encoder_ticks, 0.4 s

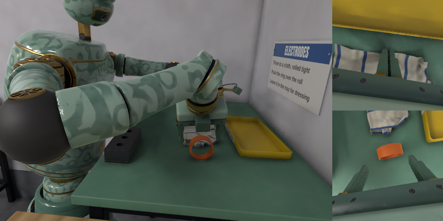R joints 100 63 -77 110 136 -87 -23, 507 -213 950, 7 53 -85, 99 4 11, 86. L joints 98 10 -79 78 110 -114 -83, 596 15 883, 18 -1 -98, -11 -99 -1, 2. Torso joints 208. Base. Camera 446 -752 1184, -5 95 -30, 100 6 3
3191,2769,1168,3298,3592,1060,1782,86,3158,2164,1147,2939,3298,750,1109,2,208,0,0,2048

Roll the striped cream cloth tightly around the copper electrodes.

3190,2769,1168,3298,3592,1060,1782,86,3158,2163,1148,2937,3298,750,1108,1,208,0,0,2048
